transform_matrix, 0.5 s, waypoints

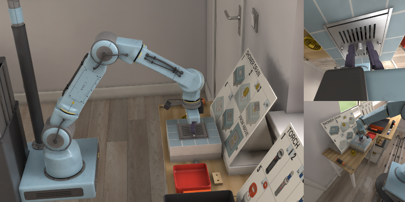R 575 -37 88, 0 0 -100, 0 -100 0, 27. Base. Camera 404 -1583 1078, 1 87 -49, 100 -5 -5
matrix: 1.000 -0.002 0.001 0.575 -0.002 -1.000 0.003 -0.037 0.001 -0.003 -1.000 0.088; gripper: 0.027
base: 0.000 0.000 0.000

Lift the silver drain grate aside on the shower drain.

matrix: 1.000 -0.001 0.002 0.575 -0.001 -1.000 0.003 -0.040 0.002 -0.003 -1.000 0.090; gripper: 0.000
